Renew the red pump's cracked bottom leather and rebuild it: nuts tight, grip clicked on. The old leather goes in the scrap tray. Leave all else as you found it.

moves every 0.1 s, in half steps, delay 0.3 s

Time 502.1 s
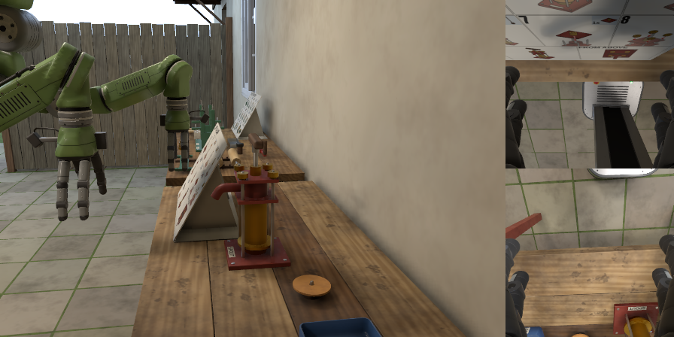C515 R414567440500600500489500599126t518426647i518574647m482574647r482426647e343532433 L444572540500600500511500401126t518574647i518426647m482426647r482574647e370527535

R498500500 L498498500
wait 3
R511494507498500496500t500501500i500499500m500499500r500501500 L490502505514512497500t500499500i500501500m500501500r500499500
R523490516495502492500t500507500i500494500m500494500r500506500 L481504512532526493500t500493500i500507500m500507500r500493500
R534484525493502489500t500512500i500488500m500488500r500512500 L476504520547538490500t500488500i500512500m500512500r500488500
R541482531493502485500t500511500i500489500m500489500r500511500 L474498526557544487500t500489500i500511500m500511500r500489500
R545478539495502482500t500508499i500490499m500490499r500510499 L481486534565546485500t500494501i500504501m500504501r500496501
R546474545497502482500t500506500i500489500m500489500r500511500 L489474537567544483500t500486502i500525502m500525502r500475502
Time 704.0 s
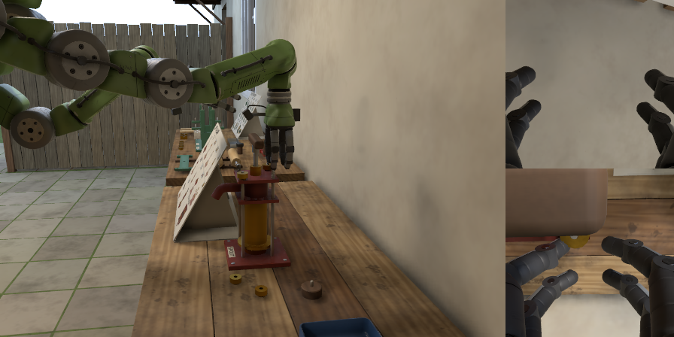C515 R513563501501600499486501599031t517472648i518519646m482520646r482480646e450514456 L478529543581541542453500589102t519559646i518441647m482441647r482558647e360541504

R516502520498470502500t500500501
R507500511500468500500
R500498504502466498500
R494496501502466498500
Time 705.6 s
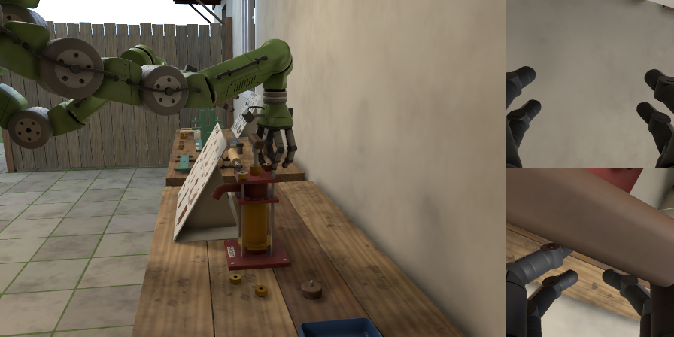C515 R511563500500600500442500582026t518479647i518521646m482520646r482480646e449515455 L476528543581541543453500588102t519559646i518441647m482441647r482558647e360541504

hold
R498498496500502500500t500506499i500495500m500496500r500504500
R498498496500504500500
R498498496500504500500t500506500i500501500m500496500r500504500
R498498498500504500500t500500499m500496500r500504500
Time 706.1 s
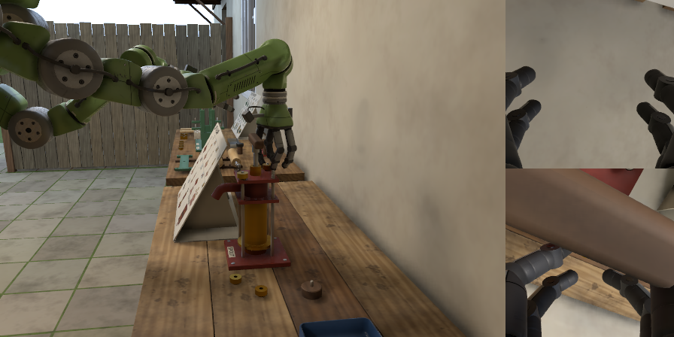C515 R511563500500600500443500582025t518480647i518521646m482520646r482480646e449515455 L476528543581541542453500588102t519559646i518441647m482441647r482558647e360541504

R498500498500504500500t500500499i500500499m500496500r500504500
Rt500503499i500498499m500501500r500501500
R496498498500502500500t500518493i500477491m500481491r500519491
R496496496500506500500t500531484i500459478m500464477r500536477
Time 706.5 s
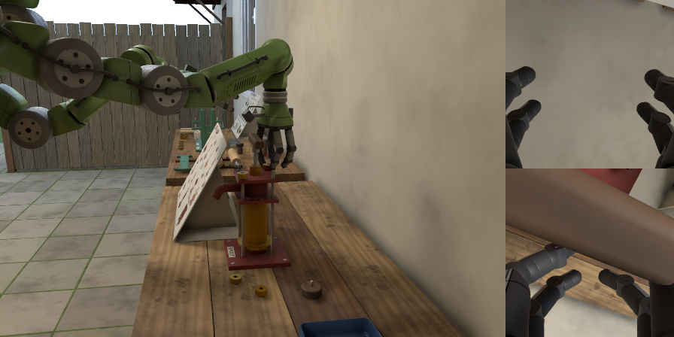C515 R511563500500600500445500583023t518483647i518522647m482516646r482484646e450515455 L476528543581541542453500588102t519559646i518441647m482441647r482558647e360541504

R498498496502518498500t500539475i500449464m500456465r500543465
R499496494502532498500m500463470r500537470
R499496492500540500500
R501496492500540500500m500464471
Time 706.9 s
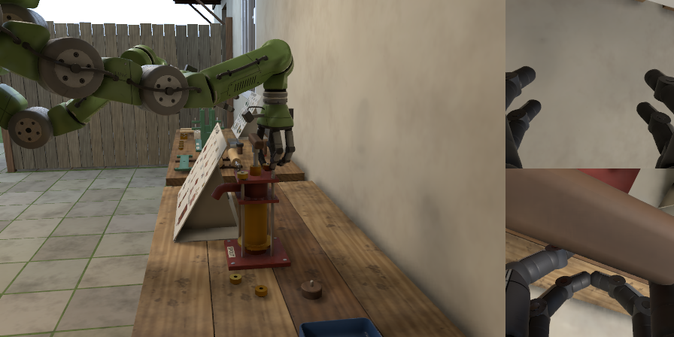C515 R511563500500600500447500585019t518485646i518520646m482505642r482495642e450515455 L477528543581541542453500588102t519559646i518441647m482441647r482558647e360541504

R501496494500530500500r500536471
R498496496500520500500
R498496496500516500500
R498496496500516500500
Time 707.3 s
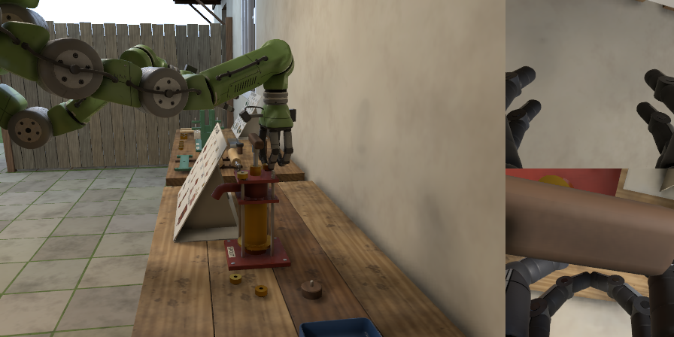C515 R512563499500600500469500595018t517485646i518519646m482505641r482496641e450516454 L476528543581541543453500588102t519559646i518441647m482441647r482558647e360541504

R498496496500516500500
R498496496500516500500
R498496496500516500500
R500496496500514500500
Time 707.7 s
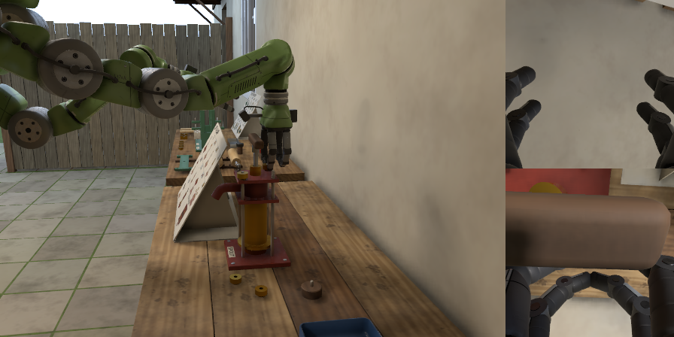C515 R512563498500600500482500598018t517485646i518519646m482505641r482496641e450516454 L476528543581541543453500588102t519559646i518441647m482441647r482558647e360541504

R500496496502514498500
R498496496502516498500
R498496496500516500500
R500496496500518500500t503537475i499450464
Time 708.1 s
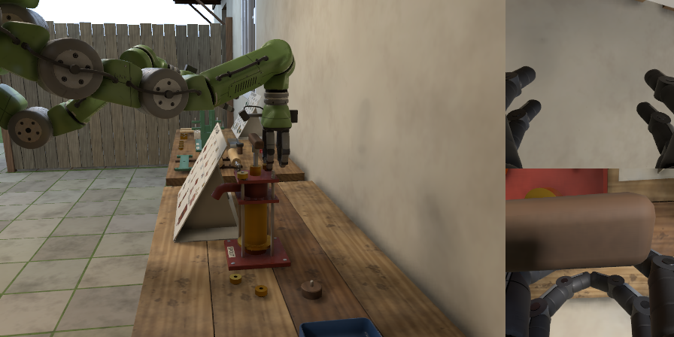C515 R512563497500600500491500600018t517485646i518519646m482505641r482496641e450516454 L476528543581541543453500588102t519559646i518441647m482441647r482558647e360541504

R500496496500526500500i499450464
R499496494500534500500i498450465
R499496494500526500500t501537476i498450465
R498498500500492500500i498450465
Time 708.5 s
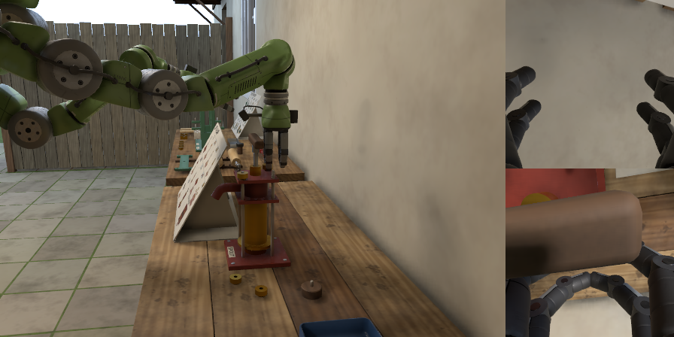C515 R512563497500600500502500600018t518485646i518519646m482505641r482496641e450517454 L476528543581541543453500588102t519559646i518441647m482441647r482558647e360541504

Ri498450464
Ri498450465
Ri498450465
Ri498450465
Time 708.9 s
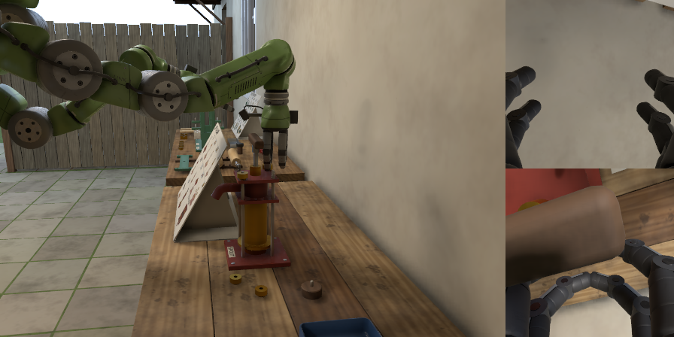C515 R512563497500600500510500599018t518485646i518519646m482505641r482496641e450517454 L476528543581541543453500588102t519559646i518441647m482441647r482558647e360541504

Rt500528485i499461479m500472482r500528482
R498498502500500500500t500509497i499487496m500491496r500509496
R498496502500498500500t500499500i500500501m500500501r500500501
R498498502502496500500t500499500i500501500m500501500r500499500
R498500502502490500500t500499499i500502499m500501499r500499499
R498500504500472500500t500500499i500503499m500501499r500499499
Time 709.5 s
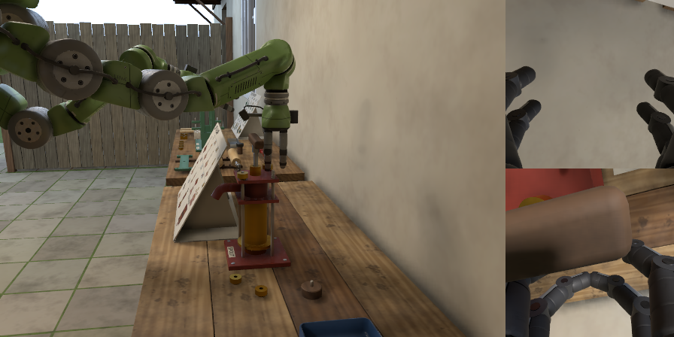C515 R512563497500600500507500600019t518484646i518520646m482505642r482495642e450517454 L476528543581541543453500588102t519559646i518441647m482441647r482558647e360541504

R495500506500452500500t500496499i500506500m500509501r500491501
R495498508500442500500t500494500m500513503r500487503
R493498507500440500500i500502501m500513503r500487503
R493496507500442500500t500498500i500499500m500509502r500491502
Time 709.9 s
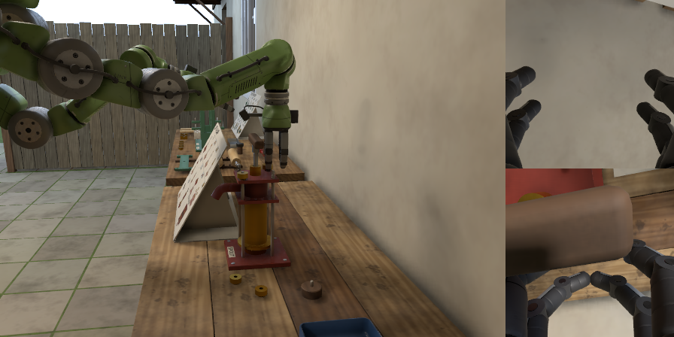C515 R512563498500600500492500600026t518480646i518522646m482508642r482492642e450515454 L477528543581541543453500588102t519559646i518441647m482441647r482558647e360541504

R493498505500446500500i500499500m500505501r500494501
R496498502500466500500i500499500m500503501
Rm500502501r500498501
hold
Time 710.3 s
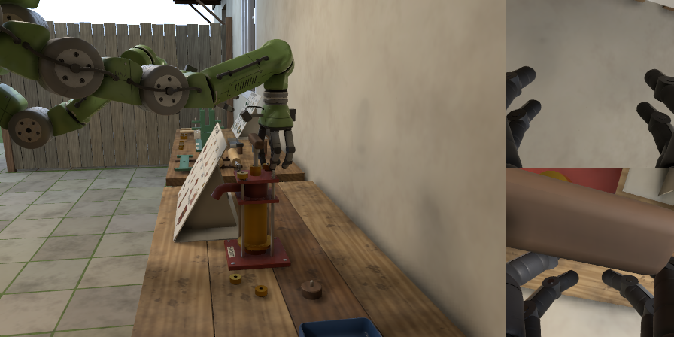C515 R511563500499600500452500588034t518475646i518525646m482522645r482478645e450514455 L476528543581541543453500588102t519559646i518441647m482441647r482558647e360541504

hold
R496498496500504498500t500502500i500497500m500497500r500503500
Rt500508500i500492500m500491500r500508500
R498498498500504500500t500511500i500489500m500488500r500512500
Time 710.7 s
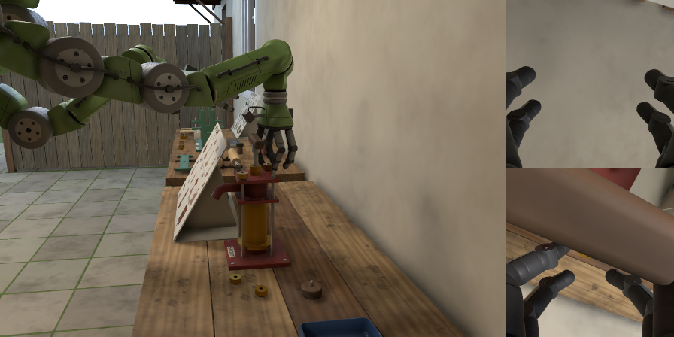C515 R511563500500600500443500582033t518475646i518525646m482524646r482476646e450514456 L476528543581541543453500588102t519559646i518441647m482441647r482558647e360541504

R498498498t500503500i500498500m500499500r500502500
R498498498502504500500t500513494i500479491m500481491r500519491
Rt500527485i500460476m500465477r500535477
R498498498500504500500t500536477i500451463m500457466r500543466
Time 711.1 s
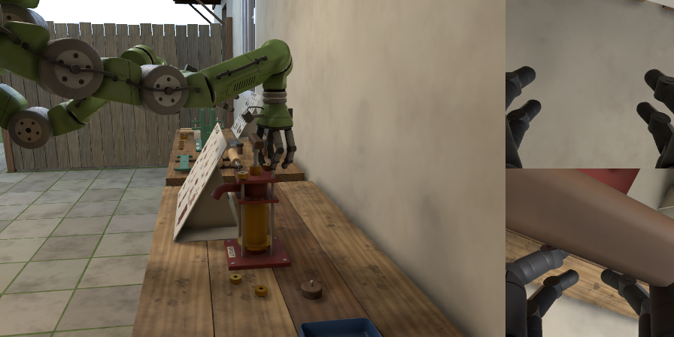C515 R511563500500600500445500584023t518481647i518520647m482515647r482484647e450514456 L476528543581541543453500588102t519559646i518441647m482441647r482558647e360541504

R496498496500506500500i500452465m500466474r500534474
R497496494500518500500t500536478i500450464m500465474r500535474
R497496492500532500500
R495496491500538500500
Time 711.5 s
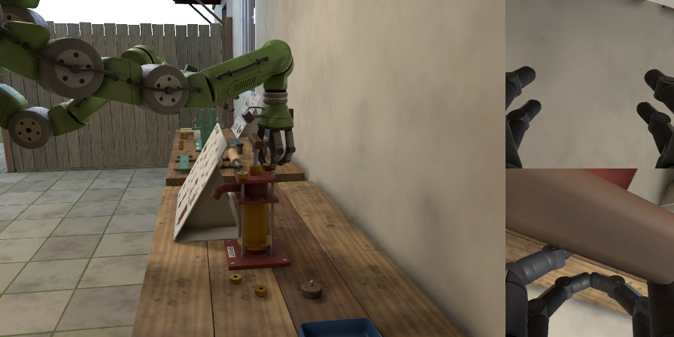C515 R511564500500600500447500585019t518483645i518518646m482505640r482495640e450514455 L477528543581541542453500588102t519559646i518441647m482441647r482558647e360541504

R495496489500540500500
R495496489500542500500
R493496489500540500500
R491496491500530500500
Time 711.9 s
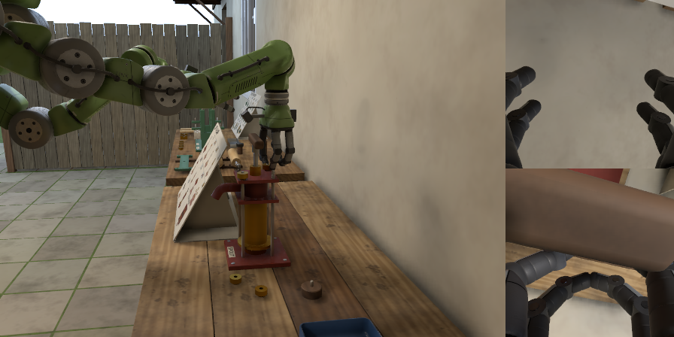C515 R512564500500600500463500593017t517484645i518517645m482504641r482495641e450515455 L477528543581541542453500588102t519559646i518441647m482441647r482558647e360541504

R491496493500522502500
R488496495500518502500
R488496495500516502500
R488496495500516500500t504534479i499452465m500465473
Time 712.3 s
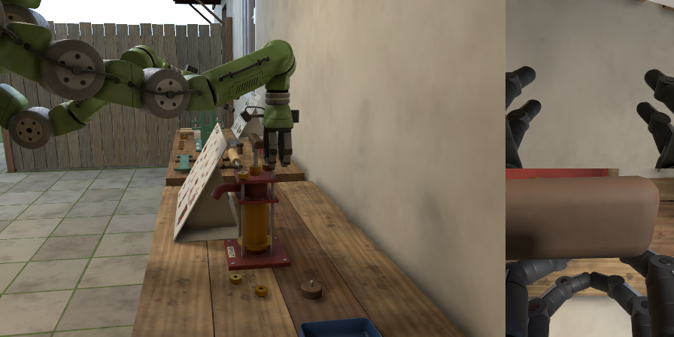C515 R513564498501600500488500599016t516484645i518516645m482504641r482495641e450516454 L477528543581541542453500588102t519559646i518441647m482441647r482558647e360541504

R494496497500500500500i499452465
R494496497500494500500i498452465
hold
Rt501526483i500457467
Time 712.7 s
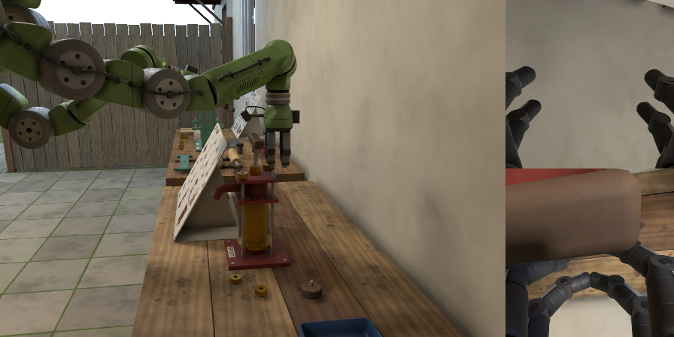C515 R513564498501600500498500600016t516485645i518516645m482504641r482495641e450516454 L477528543581541542453500588102t519559646i518441647m482441647r482558647e360541504

hold
Rt500521487i500464474m500469478r500531478
R462494500500498504500t500509495i500483491m500485492r500514492
R450492499499496506500t501500500i500499500m500499500r500501500
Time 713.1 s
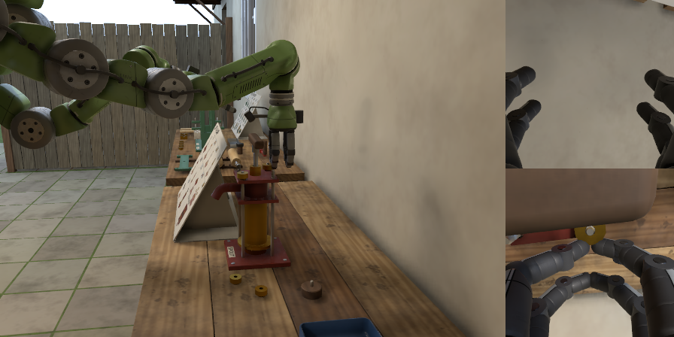C515 R516564498502600500495500600001t518493642i518510644m482504641r482495641e450516454 L478529543581541542453500588102t519559646i518441647m482441647r482558647e359541504

R448494501501494508500t501499500i500499499m500501500r500499500
R454498502501492506500t501500499i500497498m500501500r500499500
R461502504500478504500t501502498i500494497m500501499r500499499
R480508504498462502500t501498500i500498498m500504500r500496500
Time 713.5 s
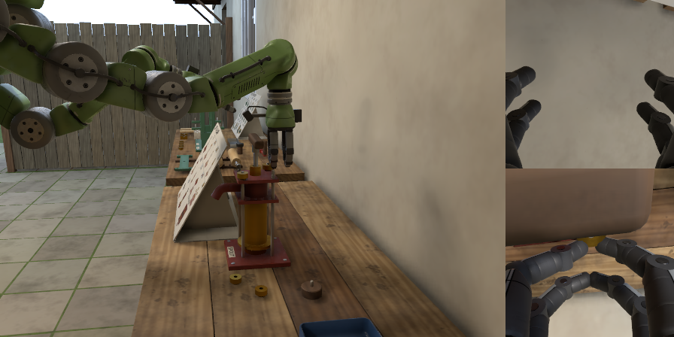C515 R514563498502600500495500600009t517490643i518515646m482505642r482494642e449517454 L478529543581541542453500588102t519559646i518441647m482441647r482558647e359541504

R495510508500454502500t501490503i500506501m500512503r500489503
R505506509500452502500t501489503i500509502m500514504r500487504
R503504506500450502500t500492503m500512504r500489504
R498498504502452500500t500494502i500505501m500507502r500493502
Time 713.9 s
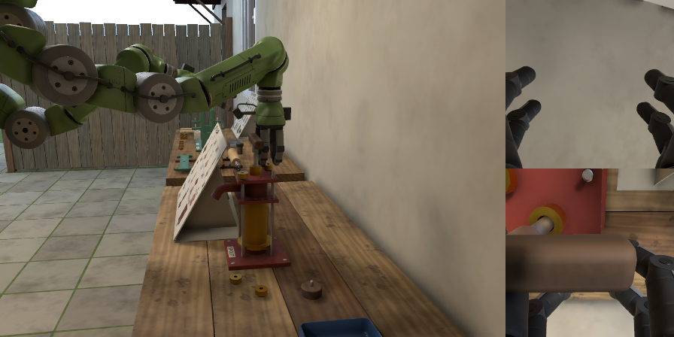C515 R507562498500600500480500598010t518488642i518514644m482508642r482492641e448518454 L474527542581540543453500588102t519559646i518441647m482441647r482558647e359541504

R494494501502468498500m500504501r500496501
R492494499500486498500t500498501r500497501
hold
Rt500501500m500501500
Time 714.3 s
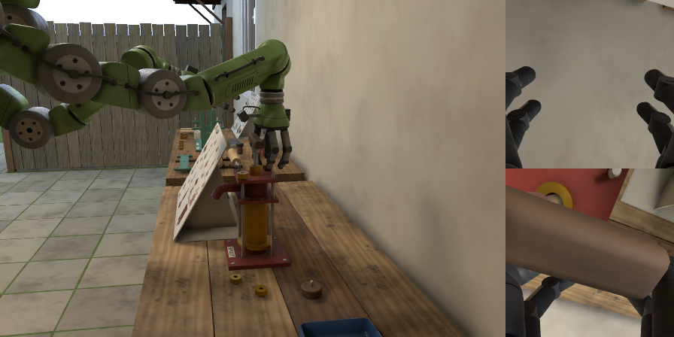C515 R509563500498600500447499585031t518476646i518523646m482522646r482478646e448516455 L477529543581541542453500588102t519559646i518441647m482441647r482558647e360541504

hold
hold
R500500496
Rt500501499
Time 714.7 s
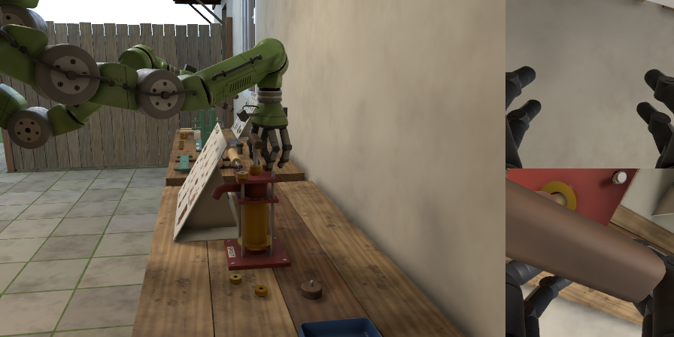C515 R508563501499600500442500582034t519474647i518524646m482524646r482476647e448517455 L476528543581541543453500588102t519559646i518441647m482441647r482558647e360541504

hold
R498498498
hold
hold
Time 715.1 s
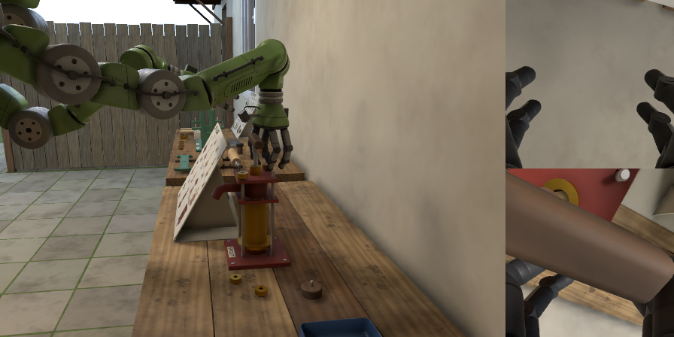C515 R508563500499600500442500582033t519475647i518524646m482524646r482476647e448516455 L477528543581541543453500588102t519559646i518441647m482441647r482558647e360541504

R498498498500502500500t500499500i500496500m500496500r500505499
R498498496500504500500i500490500m500490500r500511499
Ri500488500m500488500r500512500
R496498498500504500500t500506499i500495498m500495498r500505498
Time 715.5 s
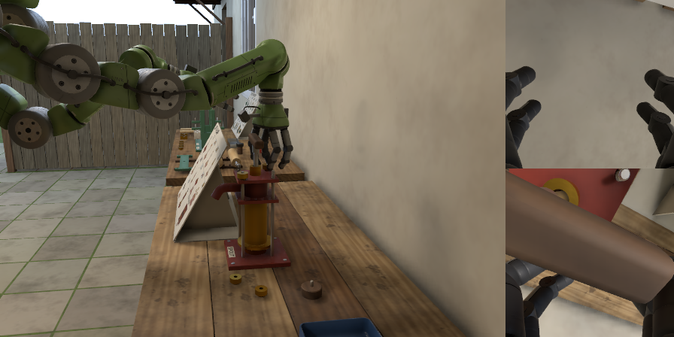C515 R508563500499600500442500582033t519475646i518524646m482524646r482476647e448516455 L476528543581541542453500588102t519559646i518441647m482441647r482558647e360541504

R496498498t500520494i500480490m500480490r500520490
R498498498500502500500t500499501i500498501m500498501r500502501
R498496498502502500500t500511496i500483494m500484494r500516494
R496496498502506500500t500525488i500465479m500471482r500529482
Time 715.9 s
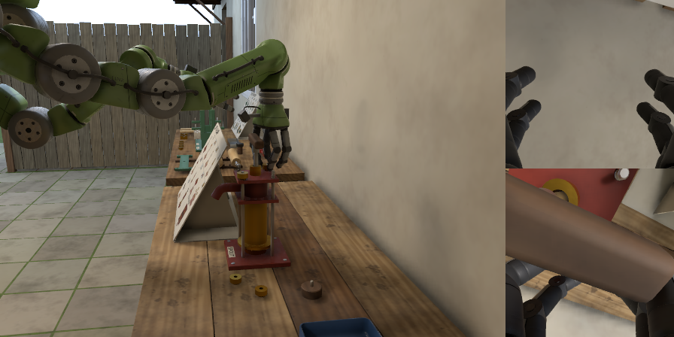C515 R508563500499600500444500583022t519476646i518514646m482514646r482486646e448516455 L476528543581541543453500588102t519559646i518441647m482441647r482558647e360541504

R498498496500518500500t500529485i500463474m500467476r500533476
R501498494500532500500t500524490i500469482m500474484r500526484
R503496492500538500500t499519493i500476487m500480489r500520489
R503496490500540500500t499522491i500471483m500475485r500525485
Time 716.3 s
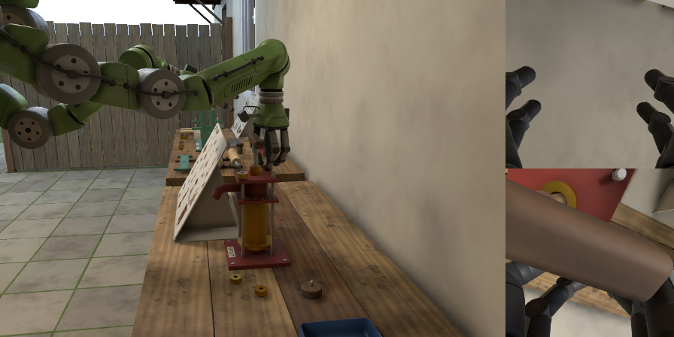C515 R508563500499600500447499585014t519479646i518509645m482506643r482495643e448517455 L476528543581541543453500588102t519559646i518441647m482441647r482558647e360541504

R503498490498540500500t500525488i500466478m500470480r500529480
R503498490498542498500t501528485i500462473m500466476r500533476
R507496491498542498500t500527485i500460468m500463471r500537471
R507496489500540498500t499526484i500459464m500460466r500540466
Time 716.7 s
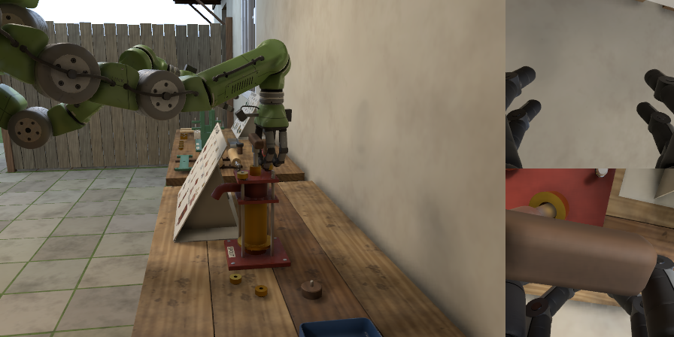C515 R508563499498600500472499596011t518482645i518509645m482505643r482496643e448517454 L476528543581541543453500588102t519559646i518441647m482441647r482558647e360541504

R511494485500540498500t499523486i500463468m500460467
R510496483500538498500t499521487i500463469m500460468r500540468
R509494485498526496500t499520488i500464471m500461470r500539470
R498498496500490496500t500516491i500463471m500460470
